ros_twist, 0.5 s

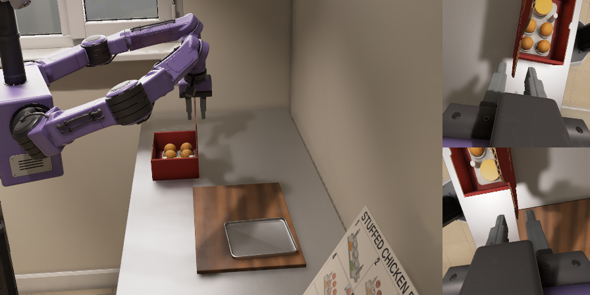R 538 -148 238, 7 21 -97, 95 -31 0, 30. L 637 154 227, -16 -48 -87, -95 31 0, 30. Base. Camera -20 -1754 880, 34 85 -41, 92 -38 -3

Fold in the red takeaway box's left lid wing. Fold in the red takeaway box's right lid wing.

right_twist: {linear: {x: 0.000, y: 0.004, z: -0.101}, angular: {x: 0.00, y: 0.00, z: 0.00}}
right_gripper: {position: 0.030}
left_twist: {linear: {x: 0.001, y: 0.002, z: -0.103}, angular: {x: 0.00, y: 0.00, z: 0.00}}
left_gripper: {position: 0.030}
cmd_vel: {linear: {x: 0.000, y: 0.000}, angular: {z: 0.000}}
